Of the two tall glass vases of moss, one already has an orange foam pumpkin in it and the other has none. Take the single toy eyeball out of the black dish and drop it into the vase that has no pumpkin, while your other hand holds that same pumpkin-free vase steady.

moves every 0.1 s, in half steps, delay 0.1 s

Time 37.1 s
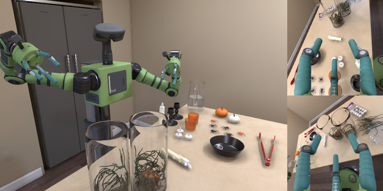C518 R422535414577548457448508415066e346546487 L536562507479545413403496522064e549598590

R537508449535536501500 L567562432527474487500
R537508449535536501495 L568564430527474487493
R539508449535538501500 L568566430527474489500
R539508449536538502495 L568568430525476489495
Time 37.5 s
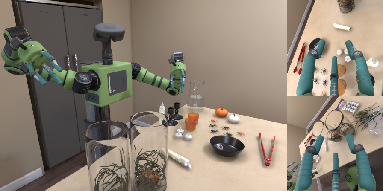C518 R428536406567558454432522430056e352534483 L546571497494559419400500508050e551594584

R539512449536536503500 L568570430525476489500
R539512449536536503496 L568570430523478488497
R542516447534536503500 L566572430522478490500
R542518445535536501497 L565572432522478490500e486490438
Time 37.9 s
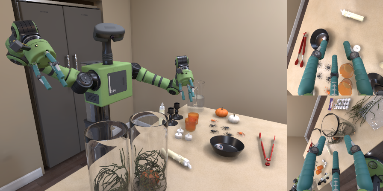C518 R433538399558567454421532448048e362522477 L556581488506568427400504496043e551591577

R544524448535536501500 L563574432522478490500
R544528446535536501500e584474440 L561574433520480490500
R546536444535536501500e589482435 L559576433520480490500
R552542439535536501500e598490431 L559576435518482492497
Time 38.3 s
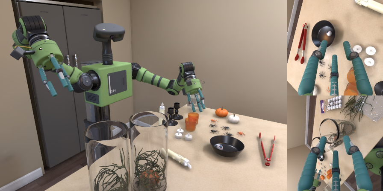C518 R440541390546578458411539475044e376514470 L568594476518577439402511484042e549589567

R552548435535536501500 L554574436518482492500
R554548438532534503500 L549568441516486493500
R548544449528528502500 L541556451511488494500
R537534461520522500500 L530542463509490496500
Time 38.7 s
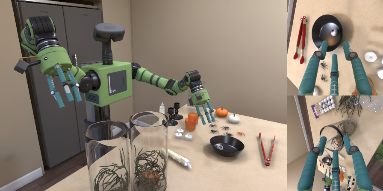C518 R448548380538586466408540500044e392512459 L577605466527582450404517476039e545586557

R521520478512514501500 L517524479
hold
hold
R500500500 L498500500
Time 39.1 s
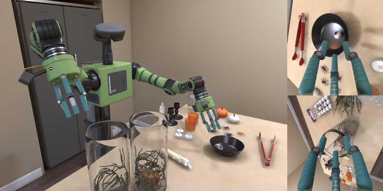C518 R453552375534589470409539513044e403514453 L581611461530584455406520473039e542584551

hold
hold
hold
hold
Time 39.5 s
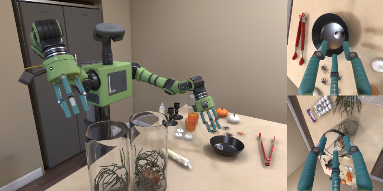C518 R453552375534589470409539513044e403514453 L581611461531584455406520473039e542584551

L498500498
hold
hold
hold
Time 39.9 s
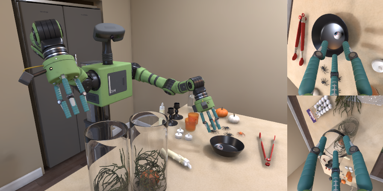C518 R453552375534589470409539513044e403514453 L581611461530584454406520473039e542584550

hold
R504520491 L504522491500500500495
R510540484500500498500 L510544480502498498500
R518566473 L517568467
R525582467 L523578460
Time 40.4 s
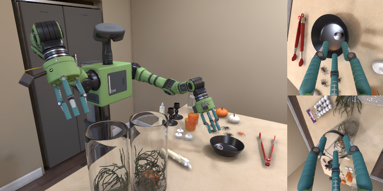C518 R453553375534589470409539513044e403515452 L581612461531584454406520473034e541584549

R528586465 L520570463
R529580471 L518556473
R525566479 L515540479
R520552484 L513532484500500500496
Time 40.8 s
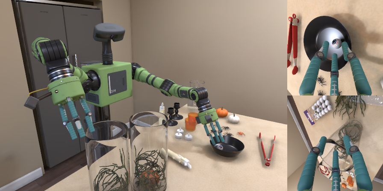C518 R458567369534589471409539514044e406520448 L584624454531584456406520473034e536583542

R512532490 L511528494
R506518493 L511524504
L510520510
L509512508
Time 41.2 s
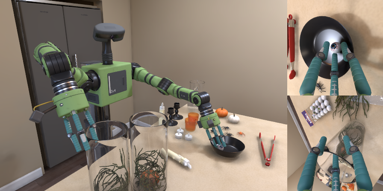C518 R460574367534589471409540514044e408523446 L586629453531584456406520473030e532580538

hold
hold
R500500500500500500460 L500504500500500500490
R500500500500500500460 L500502500500500500490
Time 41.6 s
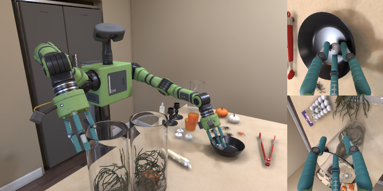C518 R460574367534589470409540513044e408523445 L587630454531584456406520473029e533581538

R502500500500500500461 L500502500500500500472
hold
hold
hold
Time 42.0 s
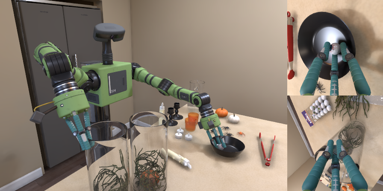C518 R460574367534589470409540514009e408523446 L587630454531584456406521473027e533581539

hold
hold
hold
hold
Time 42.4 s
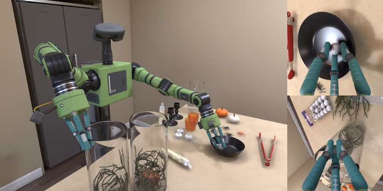C518 R460574367534589470409540514009e408523446 L587630454531584456406521473027e533581539

R502498498
hold
hold
hold
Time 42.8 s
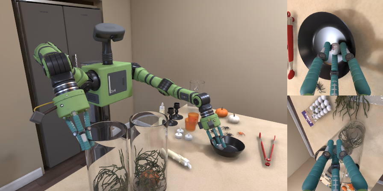C518 R460574367535589471409540514009e408523445 L587630454531584456406521473027e533581539

hold
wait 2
R497494516 L495482505
R493490531 L485458511
R490490547 L466426515496504499500
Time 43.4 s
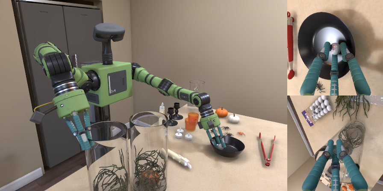C518 R461574367535589470409540513009e408523446 L587630454531584456406520473027e533581539

R488492559 L443404517490508500500e540530555
R485494562 L416396509484514499500
R484494558 L398396499480520500500
R484494556 L386398490478524499500
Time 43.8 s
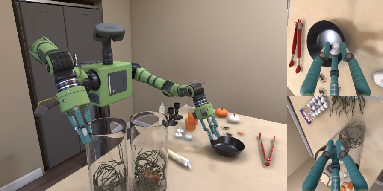C518 R459574374534589469409539513009e402518450 L580617455530582452405520475027e539585547

R484492556 L381398485476526499500
R487494552504500499500 L377398484476526499500
R488498549e467494522 L374398486474526499500
R493498535e475502511 L374398486473526501500
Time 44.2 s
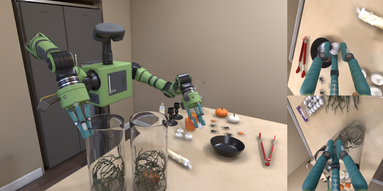C518 R456574383534589469409539513009e396514456 L559600453523574437403518486027e541588552

L377398484474528499500
R498498508504498499500 L375400482476528499500
L375402480476526499500
L374406478476526499500
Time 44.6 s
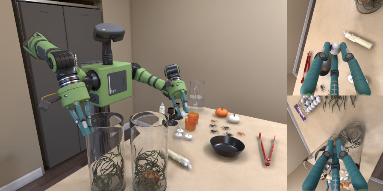C518 R456574386534589470409539514009e393514457 L540584450514564425402518498027e540588550

L371408473474526499500
L370414465474526499500
R499496504502500498500 L368422456474526499500e456486448
R499496504 L369432444474526499500
